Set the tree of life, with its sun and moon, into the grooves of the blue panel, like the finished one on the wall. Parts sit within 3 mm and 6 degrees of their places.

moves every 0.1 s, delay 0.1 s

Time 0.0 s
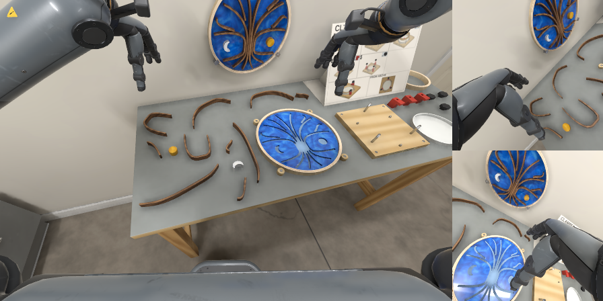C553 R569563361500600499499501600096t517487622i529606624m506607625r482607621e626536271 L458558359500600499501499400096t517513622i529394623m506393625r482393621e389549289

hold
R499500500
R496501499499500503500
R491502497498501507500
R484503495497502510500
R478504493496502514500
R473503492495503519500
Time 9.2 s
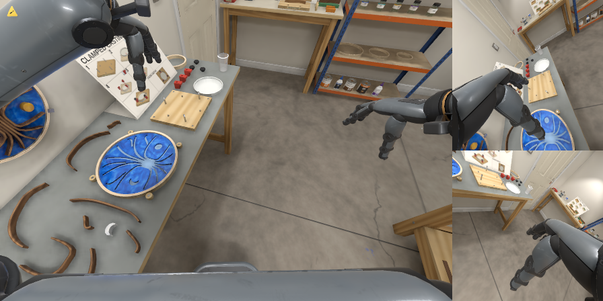C553 R593586331500600500474500596096t517487622i529606623m506607625r482607621e627571229 L458557359500600499501499400096t517513622i529394623m506393625r482393621e389549288

B519500501
B534500501
B546500500
B554500500
R500502504 B557500500
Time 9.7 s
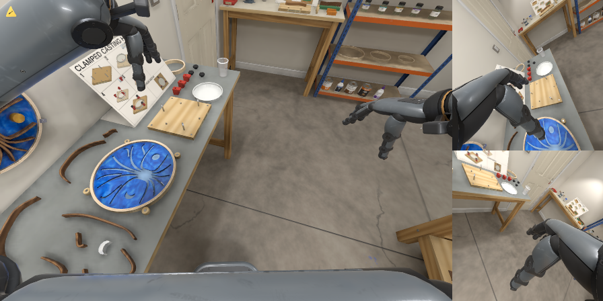C553 R592586331500600500474500596096t517487622i529606623m506607625r482607621e627571229 L458557359500600499501499400096t517513622i529394623m506393625r482393621e389549288

B554500501
L500498497 B545500500
B534500500
B519500500
B506500502
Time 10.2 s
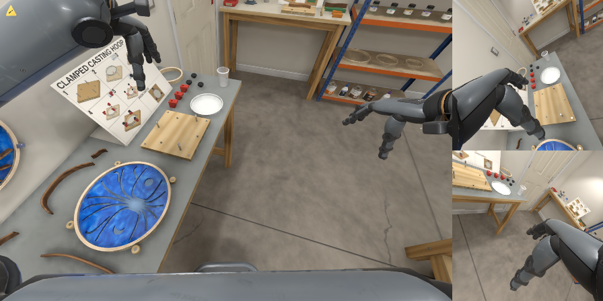C553 R592586331500600499474501596096t517487622i529606623m506607625r482607621e627571227 L458558359500600499501499400096t517513622i529394623m506393625r482393621e389549286

B500500507
B499500515
B499500524
B500500532
R498501503 B500500539
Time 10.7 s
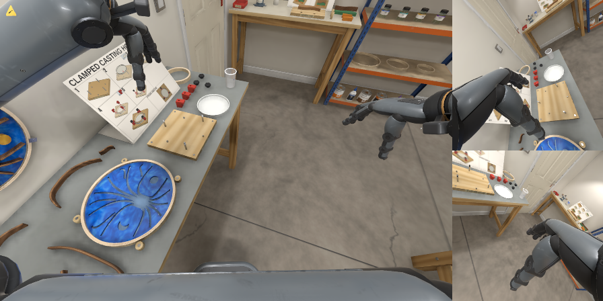C553 R592586331500600500474500596096t517487622i529606623m506607625r482607621e627571228 L458557359500600499501499400096t517513622i529394623m506393625r482393621e389549290

L498500500 B500500545
R499499499 B500500552
B500500558
B500500563
R500500501500499500500 L499501501 B500500568
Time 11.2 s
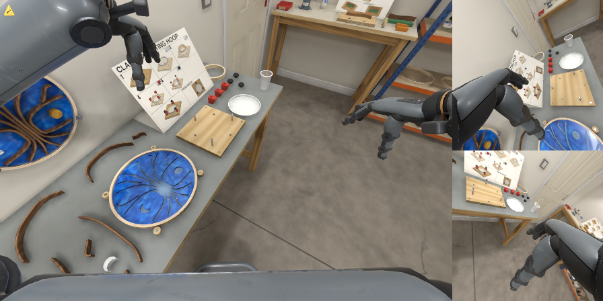C553 R592586331500600500474500596096t517487622i529606623m506607625r482607621e627571227 L457557359500600499501499400096t517513622i529394623m506393625r482393621e390549291

B500500572
R499499500 B500500576
B500500579
B500500581
B500500582
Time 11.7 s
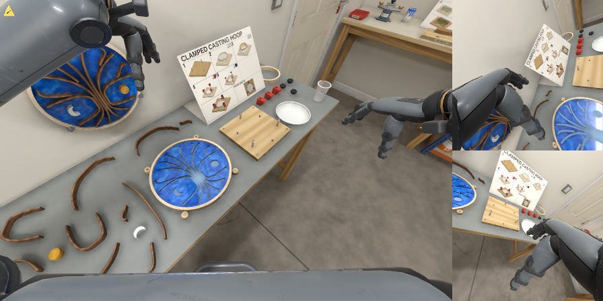C553 R592586331500600500473500596096t517487622i529606623m506607625r482607621e627571226 L457557359500600499501499400096t517513622i529394623m506393625r482393621e391549292

B500500583
R500500500 B500500582
B500500581
B500500579
B500500577
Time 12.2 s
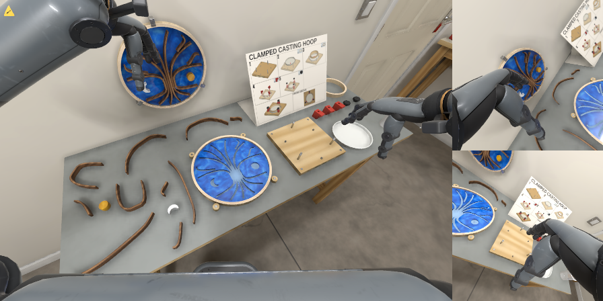C553 R592586331500600500473500596096t517487622i529606623m506607625r482607621e627571226 L457557359500600499501499400096t517513622i529394623m506393625r482393621e390549291

B500500572
B500500567
B500500563
B500500558
B500500551
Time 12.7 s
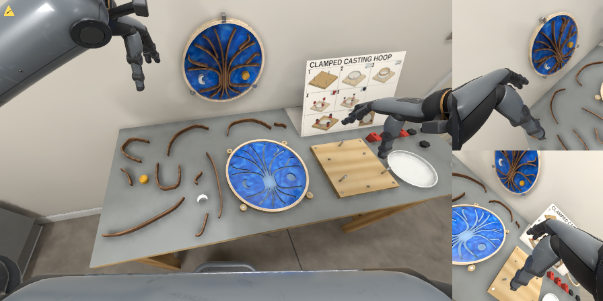C553 R592586331500600500473500596096t517487622i529606623m506607625r482607621e627571227 L457557359500600499501499400096t517513622i529394623m506393625r482393621e390549291

R501500499 B500500544
L501500500 B500500537
B500500530
B500500522
L501499500 B500500514
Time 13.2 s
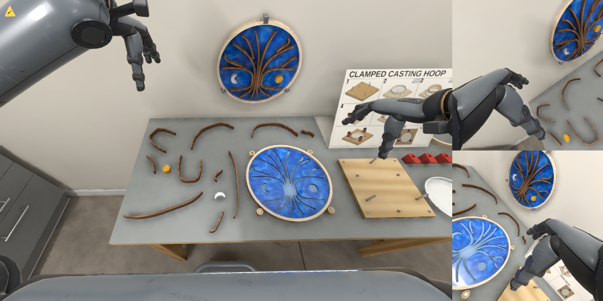C553 R592586331500600500473500596096t517487622i529606623m506607625r482607621e627571229 L457557359500600499501499400096t517513622i529394623m506393625r482393621e389549288

R501500499500501500500 L502499500
hold
L501500500
hold
hold
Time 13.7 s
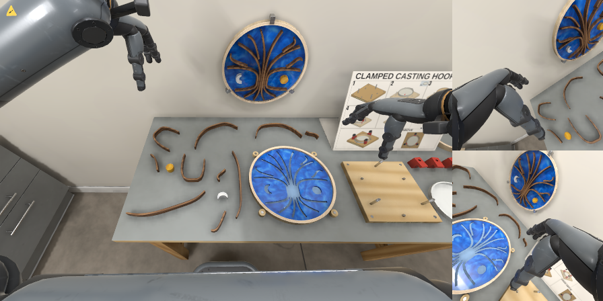C553 R592586331500600500474500596096t517487622i529606623m506607625r482607621e627571229 L458557359500600499501499400096t517513622i529394623m506393625r482393621e389549289

hold
hold
Rr500495501
Rr502473499
Rr505441478
Rr504442453
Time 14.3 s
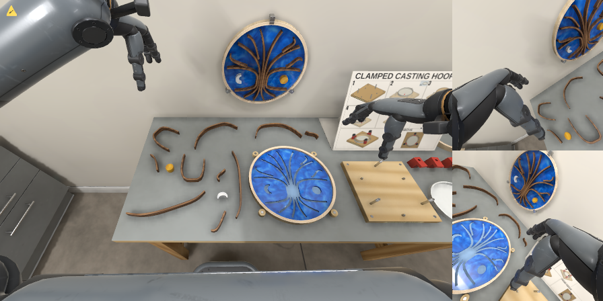C553 R592586331500600500474500596096t517487622i529606623m506607625r484588622e627571229 L458557359500600499501499400096t517513622i529394623m506393625r482393621e389549289

Rr502466449
hold
Rr500499489
Rr500500497
R500501501t500504501i500496501m500496500
